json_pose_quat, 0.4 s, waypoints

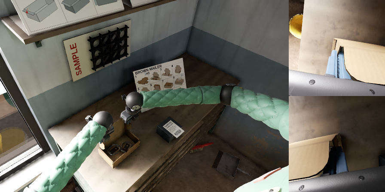R 763 -28 165, 21 4 -98, 20 -98 0, 2. L 732 156 165, 21 3 -98, 13 -99 0, 2. Base. Camera 199 342 1026, 55 -46 -69, -59 -81 7
{"right": {"position": [0.763, -0.028, 0.165], "rotation": [0.009, -0.989, -0.100, -0.106], "gripper": 0.002}, "left": {"position": [0.732, 0.156, 0.165], "rotation": [0.009, -0.992, -0.063, -0.106], "gripper": 0.002}, "base": [0.000, 0.000, 0.000]}

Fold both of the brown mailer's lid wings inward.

{"right": {"position": [0.738, -0.027, 0.150], "rotation": [0.021, -0.971, -0.004, -0.238], "gripper": 0.000}, "left": {"position": [0.709, 0.147, 0.151], "rotation": [0.020, -0.958, -0.153, -0.242], "gripper": 0.000}}
